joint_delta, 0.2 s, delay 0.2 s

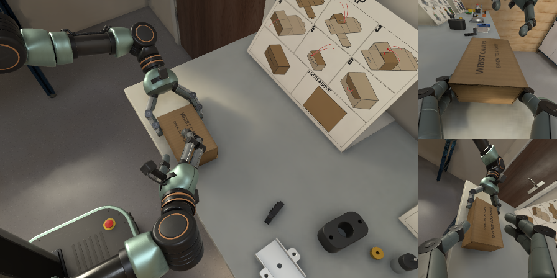R joints -12 5 100 71 -69 -37, 430 -63 910, 34 86 -39, 77 -1 64, 60, tips 0 -39 145, 12 38 147, -12 38 146. L joints 15 3 58 65 -83 -16, 477 56 826, 1 -88 -47, -100 -1 0, 93, tips 0 54 145, 12 -56 146, -12 -56 147. Torso joints 809. Base. Camera 340 -396 1500, 23 47 -85, 89 -46 -1

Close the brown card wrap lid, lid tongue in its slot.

R489633546616522542501t500501500i500500500m500500500 L488544555536465531531t500516500i500486500m500485500 B500500500
